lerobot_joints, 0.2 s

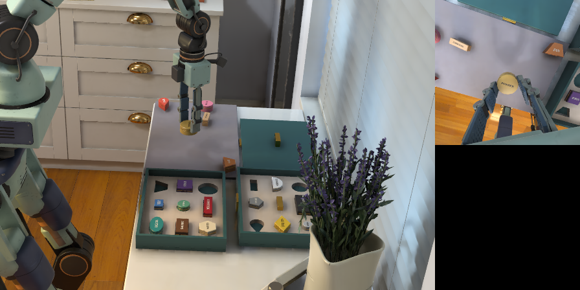R joints -23 39 8 113 -10 28 5, 420 228 96, 0 2 -100, 55 -84 -1, 47. Torso joints 393. Base. Camera 466 -1461 1015, 2 86 -51, 100 1 5
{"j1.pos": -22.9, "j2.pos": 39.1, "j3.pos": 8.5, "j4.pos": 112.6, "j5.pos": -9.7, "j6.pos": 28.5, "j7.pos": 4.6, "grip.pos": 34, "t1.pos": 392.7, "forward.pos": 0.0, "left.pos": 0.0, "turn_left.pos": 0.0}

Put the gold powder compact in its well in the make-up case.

{"j1.pos": -16.6, "j2.pos": 38.3, "j3.pos": 8.4, "j4.pos": 114.6, "j5.pos": -10.9, "j6.pos": 27.5, "j7.pos": -0.9, "grip.pos": 31, "t1.pos": 392.8, "forward.pos": 0.0, "left.pos": 0.1, "turn_left.pos": 0.0}
